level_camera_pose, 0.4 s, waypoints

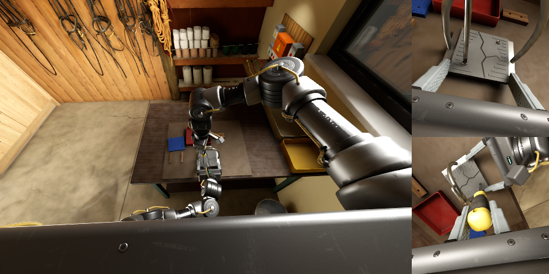R -16 613 355, 0 100 0, -26 0 -97, 32. L 16 784 340, -4 57 82, 100 0 5, 101. Base. Head -2 55. Camera 818, 0 82 57, 100 0 0
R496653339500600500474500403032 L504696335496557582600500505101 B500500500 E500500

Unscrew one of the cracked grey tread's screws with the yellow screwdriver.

R496656338500600500565500424000 L504696335496557582600500505091
